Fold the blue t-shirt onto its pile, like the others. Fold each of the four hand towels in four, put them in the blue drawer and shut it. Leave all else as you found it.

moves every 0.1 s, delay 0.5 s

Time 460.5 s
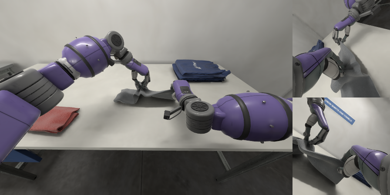C540 R535575345500575566501434575003t517542622i520560625m504559624r487555622e607538273 L496572357500600508400500501004t516461623i521442625m504442625r488447622e433538297 E500540

R503502500i500487496e502498498
hold
hold
Rt500513495m500496499 L500500500
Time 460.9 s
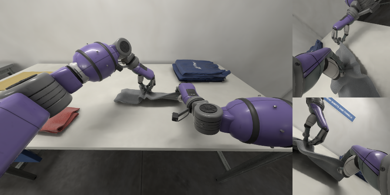C540 R542578345500577564501436577003t517542622i520560625m504559624r487555622e611538268 L502577357500600508400500501004t516461623i521442625m504442625r488447622e438540298 E500540

Rr500499500
hold
Ri500487495
R500499500t500514494
hold
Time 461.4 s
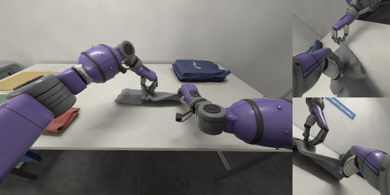C540 R544579345500578563500437578003t518541622i520559626m504559625r487555622e611538268 L504578357500600508400500501004t516461623i521442625m504442625r488447622e438540298 E500540

Rm500496498
hold
R504502500 L503503500
R510506500499500500500 L510507500
R514509500498500500500 L514510500
R513508500497500500500 L513510500
R511507500 L510509500
R510507500498500500500 L509509500
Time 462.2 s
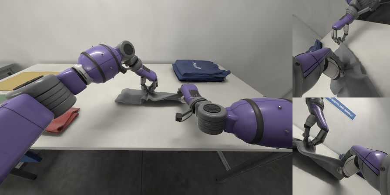C540 R544579345500578563500437578003t518541622i520559626m504559625r487555622e612538267 L504579357500600508400500501004t516461623i521442625m504442625r488447622e439541298 E500540

R510508500497500500500 L510509500499500500500
R510507501497500500500 L510509500
R508505501 L508507500
R504502500
